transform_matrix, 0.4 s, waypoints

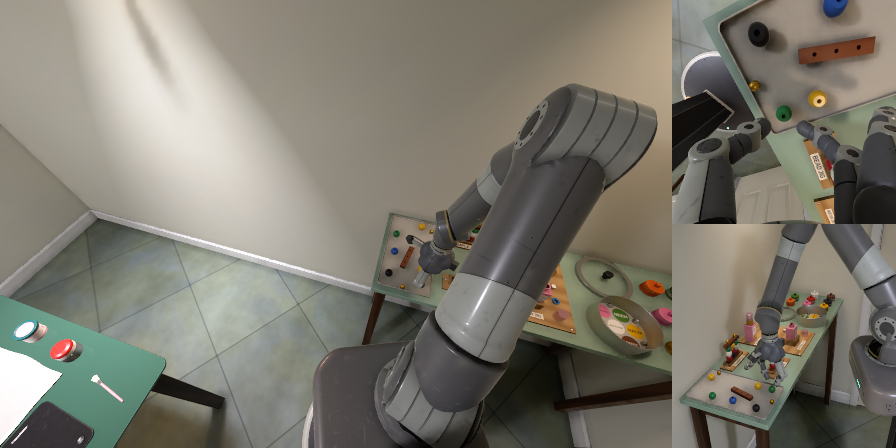R 418 -193 72, -1 0 -100, 68 -74 0, 33, tips 0 -29 176, 30 116 164, 0 27 178, -30 125 157. Base. Camera 16 149 895, 62 -6 -78, -10 -100 0
matrix: 0.736 0.677 -0.005 0.418 0.677 -0.736 0.002 -0.193 -0.003 -0.005 -1.000 0.072; gripper: 0.033; thumb: 0.000 -0.029 0.176; index: 0.030 0.116 0.164; middle: 0.000 0.027 0.178; ring: -0.030 0.125 0.157
base: 0.000 0.000 0.000

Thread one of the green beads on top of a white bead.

matrix: 0.736 0.677 -0.005 0.419 0.677 -0.736 0.001 -0.193 -0.003 -0.004 -1.000 0.036; index: 0.030 0.123 0.159; ring: -0.030 0.124 0.157
